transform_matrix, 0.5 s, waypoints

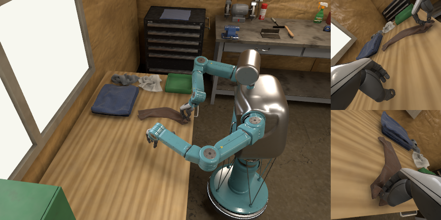R 448 -60 854, -16 10 -98, 84 -51 -19, 0, tips 16 43 122, 20 57 124, 5 57 124. L 619 240 903, 0 0 -100, -57 82 0, 31, tips 15 -24 124, 21 -70 125, 4 -70 125. Base. Camera 405 1211 1979, 11 -76 -64, -99 -15 1
right matrix: 0.516 0.841 -0.163 0.448 0.856 -0.508 0.096 -0.060 -0.002 -0.189 -0.982 0.854; gripper: 0.000; thumb: 0.016 0.043 0.122; index: 0.020 0.057 0.124; middle: 0.005 0.057 0.124
left matrix: -0.818 -0.575 -0.002 0.619 -0.575 0.818 -0.001 0.240 0.002 0.000 -1.000 0.903; gripper: 0.031; thumb: 0.015 -0.024 0.124; index: 0.021 -0.070 0.125; middle: 0.004 -0.070 0.125
base: 0.000 0.000 0.000

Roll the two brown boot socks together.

right matrix: 0.517 0.757 -0.400 0.458 0.856 -0.455 0.245 -0.066 0.004 -0.469 -0.883 0.869; thumb: 0.020 0.074 0.104; index: 0.020 0.036 0.114; middle: 0.005 0.047 0.119
left matrix: -0.818 -0.575 -0.002 0.619 -0.575 0.818 -0.001 0.240 0.002 0.001 -1.000 0.902; middle: 0.004 -0.069 0.125
